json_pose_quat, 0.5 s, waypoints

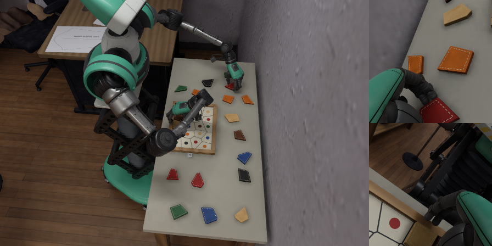R 253 -85 40, -11 1 -99, -99 1 11, 49, tips 15 14 124, 24 78 126, 6 78 126, -10 41 58, -22 41 52. L 527 222 15, 0 0 -100, -62 79 0, 43, tips 15 -17 125, 24 -74 125, 6 -74 125, -10 -40 66, -22 -39 59. Base. Camera 372 -967 1196, -6 60 -79, 100 10 0
{"right": {"position": [0.253, -0.085, 0.040], "rotation": [0.038, 0.701, -0.710, -0.044], "gripper": 0.049, "thumb": [0.015, 0.014, 0.124], "index": [0.024, 0.078, 0.126], "middle": [0.006, 0.078, 0.126], "ring": [-0.010, 0.041, 0.058], "little": [-0.022, 0.041, 0.052]}, "left": {"position": [0.527, 0.222, 0.015], "rotation": [0.001, -0.326, 0.945, 0.001], "gripper": 0.043, "thumb": [0.015, -0.017, 0.125], "index": [0.024, -0.074, 0.125], "middle": [0.006, -0.074, 0.125], "ring": [-0.010, -0.040, 0.066], "little": [-0.022, -0.039, 0.059]}, "base": [0.000, 0.000, 0.000]}

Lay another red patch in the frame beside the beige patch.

{"right": {"position": [0.302, -0.083, 0.075], "rotation": [0.022, 0.549, -0.835, -0.036], "gripper": 0.066, "thumb": [0.015, 0.006, 0.124], "index": [0.024, 0.088, 0.126], "middle": [0.006, 0.087, 0.126], "ring": [-0.010, 0.041, 0.063], "little": [-0.021, 0.039, 0.059]}, "left": {"position": [0.527, 0.222, 0.014], "gripper": 0.025, "thumb": [0.016, -0.026, 0.124], "index": [0.024, -0.069, 0.125], "middle": [0.006, -0.069, 0.125], "ring": [-0.010, -0.040, 0.063], "little": [-0.021, -0.040, 0.057]}}
